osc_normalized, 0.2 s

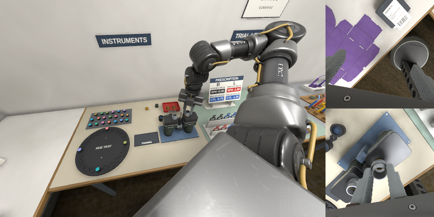R 348 -413 1048, 0 0 -100, -85 -52 0, 24. L 372 529 1269, 0 0 -100, 0 -100 0, 110. Base. Head -39 44. Camera 114 -51 1464, 56 -45 -70, -63 -78 0

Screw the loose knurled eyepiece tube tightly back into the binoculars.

[0.002, 0.000, -0.045, 0.000, 0.000, 0.000, 1.00, 0.000, 0.000, 0.000, 0.000, 0.000, 0.000, -1.00, 0.000, 0.000, 0.000, 0.000, 0.000]
